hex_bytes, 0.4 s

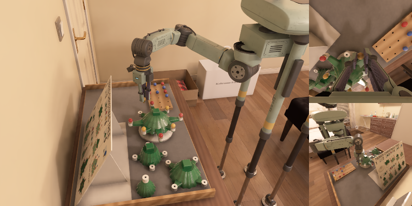R -49 624 904, 0 100 0, 58 0 82, 17. Base. Camera 756, 0 59 81, 100 0 0

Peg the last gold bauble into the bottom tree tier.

73D5E68038057FE6C7E71800800800
